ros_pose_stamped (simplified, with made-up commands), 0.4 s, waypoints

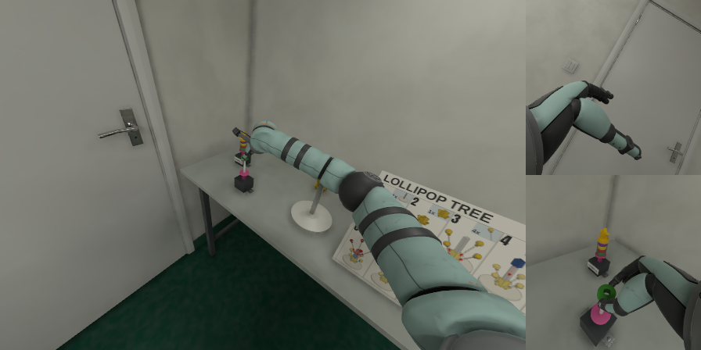R 767 -245 158, 36 37 -86, 72 -69 1, 14, tips 12 21 104, 13 58 105, 5 38 53. L 258 486 299, 88 -48 0, -44 -80 -41, 81, tips 13 10 103, 18 -89 104, 3 -89 105. Base. Head -24 24. Camera 193 -37 506, 73 -37 -58, -40 -91 9
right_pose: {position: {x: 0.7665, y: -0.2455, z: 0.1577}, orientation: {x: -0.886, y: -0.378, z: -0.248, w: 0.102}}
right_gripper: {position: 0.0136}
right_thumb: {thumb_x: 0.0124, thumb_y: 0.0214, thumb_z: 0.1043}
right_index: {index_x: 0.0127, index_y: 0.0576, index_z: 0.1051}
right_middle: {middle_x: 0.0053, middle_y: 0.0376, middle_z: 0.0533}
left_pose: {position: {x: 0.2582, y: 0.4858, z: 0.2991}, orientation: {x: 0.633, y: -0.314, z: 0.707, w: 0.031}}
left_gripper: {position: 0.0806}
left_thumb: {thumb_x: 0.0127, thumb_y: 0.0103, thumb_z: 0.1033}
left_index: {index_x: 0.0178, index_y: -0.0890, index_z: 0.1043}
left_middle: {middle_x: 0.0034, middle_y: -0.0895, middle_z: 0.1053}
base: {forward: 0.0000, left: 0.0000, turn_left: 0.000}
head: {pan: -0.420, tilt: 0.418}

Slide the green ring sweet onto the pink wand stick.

right_pose: {position: {x: 0.7662, y: -0.2458, z: 0.1222}, orientation: {x: -0.886, y: -0.378, z: -0.249, w: 0.102}}
right_gripper: {position: 0.0000}
right_thumb: {thumb_x: 0.0131, thumb_y: 0.0333, thumb_z: 0.1013}
right_index: {index_x: 0.0144, index_y: 0.0469, index_z: 0.1023}
right_middle: {middle_x: 0.0053, middle_y: 0.0377, middle_z: 0.0533}
left_pose: {position: {x: 0.2579, y: 0.4854, z: 0.2993}, orientation: {x: 0.632, y: -0.314, z: 0.707, w: 0.030}}
base: {forward: 0.0000, left: 0.0001, turn_left: 0.000}
